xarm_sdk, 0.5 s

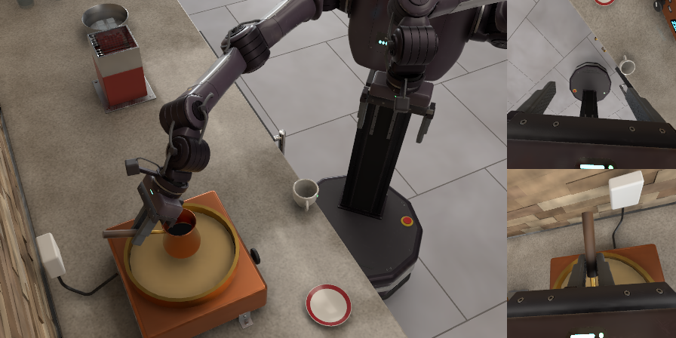R 812 -404 1123, 55 -36 -75, -70 -69 -19, 15. L 483 24 1265, 0 0 -100, 0 -100 0, 110. Camera 1328 20 2075, -61 -21 -76, -33 94 1
right.set_servo_cartesian([812.0, -403.5, 1123.4, -166.1, -39.5, -54.6])
right.set_gripper_position(116)
left.set_servo_cartesian([482.6, 24.4, 1265.4, -179.9, 0.1, 0.0])
left.set_gripper_position(850)

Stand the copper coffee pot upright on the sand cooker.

right.set_servo_cartesian([818.0, -403.6, 1088.5, -165.6, -39.5, -55.4])
right.set_gripper_position(0)
left.set_servo_cartesian([481.9, 22.9, 1265.7, -180.0, 0.0, 0.0])
